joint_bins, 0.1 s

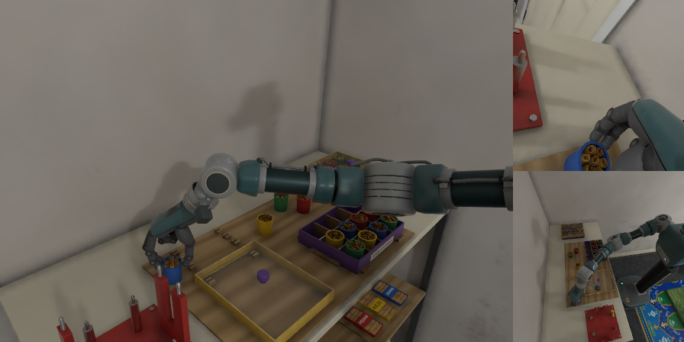R joints 68 -1 -63 50 56 -58 -1, 693 145 908, -1 1 -100, 71 70 0, 42, tips 15 18 124, 24 75 125, 6 75 125, -10 40 66, -21 39 60. Torso joints 708. Base. Camera 138 457 1412, 64 -64 -43, -70 -71 2

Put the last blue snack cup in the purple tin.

128 128 128 128 128 128 128 91 128 129 128 128 127 128 128 127 128 128 128 128 128 128 128 128 128 128 128
